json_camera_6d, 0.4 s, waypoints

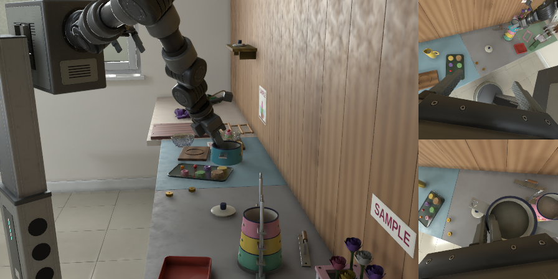R 34 19 1263, 41 73 55, 47 34 -81, 7. L -290 -334 1590, 49 86 -16, -56 16 -81, 110. Base. Camera 659, -2 -96 -28
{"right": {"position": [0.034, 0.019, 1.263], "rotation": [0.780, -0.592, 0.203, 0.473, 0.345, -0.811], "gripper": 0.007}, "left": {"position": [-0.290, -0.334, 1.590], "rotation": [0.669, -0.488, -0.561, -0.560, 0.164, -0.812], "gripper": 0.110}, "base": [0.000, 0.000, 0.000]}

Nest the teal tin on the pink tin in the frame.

{"right": {"position": [0.113, 0.062, 1.140], "rotation": [0.758, -0.603, 0.247, 0.521, 0.334, -0.786], "gripper": 0.000}, "left": {"position": [-0.290, -0.334, 1.590], "rotation": [0.669, -0.488, -0.561, -0.561, 0.165, -0.811], "gripper": 0.110}, "base": [0.000, 0.000, 0.001]}
